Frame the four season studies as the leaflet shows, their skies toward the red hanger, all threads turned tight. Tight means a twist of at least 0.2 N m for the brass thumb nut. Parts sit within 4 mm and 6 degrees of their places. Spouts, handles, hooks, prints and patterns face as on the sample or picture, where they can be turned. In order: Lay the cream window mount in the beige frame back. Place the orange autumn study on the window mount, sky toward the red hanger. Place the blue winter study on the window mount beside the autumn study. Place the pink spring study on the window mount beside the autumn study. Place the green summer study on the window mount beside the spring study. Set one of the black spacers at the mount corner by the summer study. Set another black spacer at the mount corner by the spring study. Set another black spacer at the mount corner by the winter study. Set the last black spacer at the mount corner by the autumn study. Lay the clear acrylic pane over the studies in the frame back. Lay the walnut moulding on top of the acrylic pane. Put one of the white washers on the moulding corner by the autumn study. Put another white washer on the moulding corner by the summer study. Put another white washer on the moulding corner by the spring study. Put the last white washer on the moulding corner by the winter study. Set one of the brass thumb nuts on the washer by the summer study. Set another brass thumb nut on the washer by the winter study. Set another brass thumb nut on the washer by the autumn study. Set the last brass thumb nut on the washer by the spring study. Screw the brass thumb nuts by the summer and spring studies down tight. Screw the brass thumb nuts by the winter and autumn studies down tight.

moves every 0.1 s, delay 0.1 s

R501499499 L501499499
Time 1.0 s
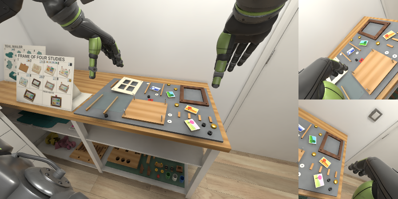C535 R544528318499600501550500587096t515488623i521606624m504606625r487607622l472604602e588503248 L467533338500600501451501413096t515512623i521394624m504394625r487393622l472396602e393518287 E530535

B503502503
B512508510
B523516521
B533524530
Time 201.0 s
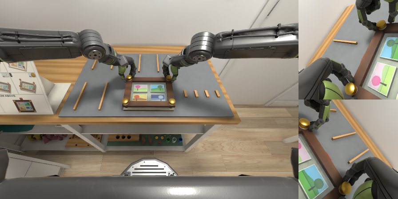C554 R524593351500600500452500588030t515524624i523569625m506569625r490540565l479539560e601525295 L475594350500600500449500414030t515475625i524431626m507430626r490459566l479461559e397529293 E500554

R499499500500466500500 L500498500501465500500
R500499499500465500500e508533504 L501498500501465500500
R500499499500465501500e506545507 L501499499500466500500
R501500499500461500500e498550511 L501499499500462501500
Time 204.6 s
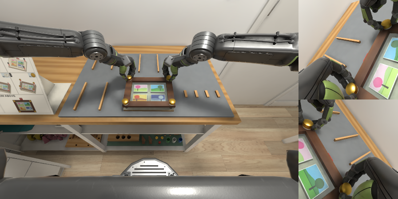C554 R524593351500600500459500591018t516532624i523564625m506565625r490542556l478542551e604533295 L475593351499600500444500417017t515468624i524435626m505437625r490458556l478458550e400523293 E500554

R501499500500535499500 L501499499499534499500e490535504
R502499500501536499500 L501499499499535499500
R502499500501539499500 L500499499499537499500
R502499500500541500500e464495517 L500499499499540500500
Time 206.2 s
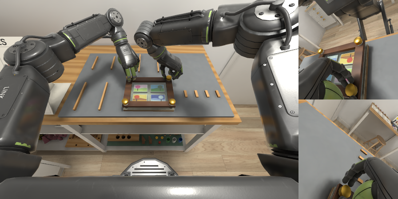C554 R524593351500600500600500506026t515525624i523565625m507567624r489543556l478542551e558525310 L475594351499600500439500580025t514472624i524432625m505433625r489457556l478458550e427546311 E500554

R500499498499449501500 L500498498500449500500t500502500r500501502l500501503e450497479
R501500498499448501500t500501500 L501499498500448499500t501502500m501500500r500502506
R501500498500449501500 L501499498500449499500r500501505l501502506
R501499498500450501500i500501500r500499501l500500501 L501498499500449500500m501500500l501501503e467484477
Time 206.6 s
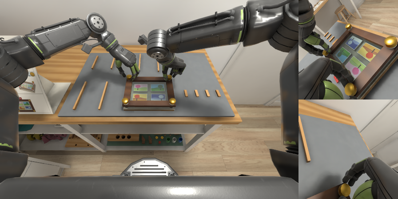C554 R524593351500600500569500573026t515525623i523566625m507568625r489543556l478542551e572520306 L475593351499600500402499518028t514474624i524430625m506431625r490459560l478459553e407545303 E500554

R501500498499454500500r500499502 L501499499501453500500t500501500r500500502l501502504
R501499499499458500500t500499500i500502500m500501500r500500503 L501499498501458499500r500500502l501501503e485473484
R501500499500460501500t500499501r500499504l501498505 L501499498500461499500
R501500499500463501500m500501501l501499503e530507486 L501498499500463500500r500500502
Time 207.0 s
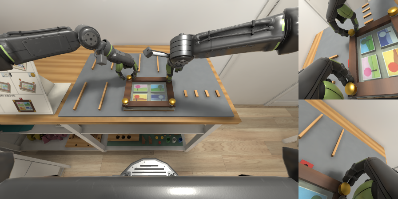C554 R524593351501600500509500600027t515525623i524567625m507568625r490542558l478542552e589521301 L475594351500600500412500453029t515475624i524430625m506431625r490459563l479461558e396537294 E500554

R501500499500464501500i500501501l501498505 L501499498500464500500r500500502l500500501
R501499499500464501500r501498504l501499504 L501499498500465500500l500500501e505491501
R500499499499464501500m500501500 L501499499500465500500r500501501e505508507
R500499499499465500500r500499503 L500499500500464500500e508513511
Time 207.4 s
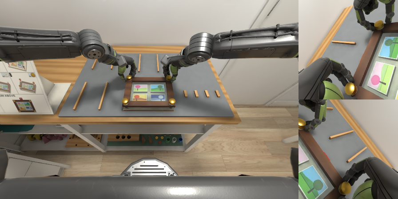C554 R524593351500600500456500590029t515525624i524569626m507569625r490540563l479539558e600525295 L475593350500600500446500416029t515475624i524430625m506431625r490459565l479461559e397528293 E500554

R500499500500465500500r500500502l500500501 L500499500501464500500r500501501
R500499500501465501500l500500501e509527502 L501499500501465500500
R500499500500465501500e506538506 L501498499500466500500
R500499499500461500500e499549511 L501498499500463500500
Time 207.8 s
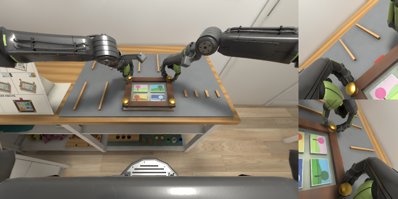C554 R524593351500600500418500557030t515525624i524569626m507570625r490540565l479539559e605532294 L475594351500600500496500400029t515475624i524430625m506431625r490460566l479461559e402531297 E500554

R500499499500456500500 L500499499500458501500
R500499499500452500500 L500499500500454501500e542494518
R499498500500450501500 L500500500500451500500i500501500e546493516
R499499500500448501500 L500499500500449500500
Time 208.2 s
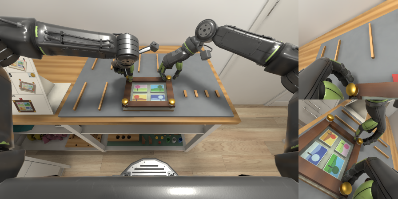C554 R525594351501600500400501505030t515525624i524569626m507570625r490540566l479539559e601547300 L475593351500600500548500412029t515475624i524430625m506431625r490460566l479461559e416528304 E500554

R499499500500447500500 L500498499500449500500e545497511
R499498500500448500500t500502500i500497500m499499500 L500499499500449500500t500499500i500501500m500501500e543498508
R499498499501448500500t501508499i500495499m499496499r500501499l500500499 L499498500500449501500t501493499i499504499m500504499r500500499l500500499e539502506
R499498499501452499500t500505500i500493500m500490500r500500501l500500501 L500499499500453501500t500492501i500505500m500509500r501500500l501500500e533504504
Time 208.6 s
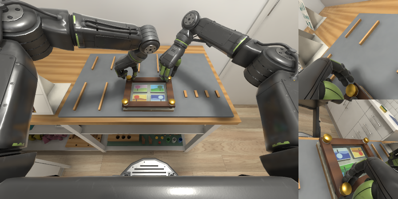C554 R524594351499600499431499428028t515526624i524567626m506569625r490540566l479539559e582549309 L476594351500600500598500478028t515475624i524431625m506432625r490460566l479461559e434526309 E500554

R500498500501461499500t500504500i500494500m500493500 L500499499501462500500t500491501m500504500
R500498500500474499500t499499500i500499500m500501500l500500501 L499499499501475500500t500504501i500503501r500500501l500500501e514503501
R501498500500488498500t500507498i499496498m500499498r500500499l500500499 L499499499500489500500t502497499i499501500m500502499
Rt501515495i499492497m500495497r500500497l501500497 Lt503487496i499504499m500506498r499499498l500499498
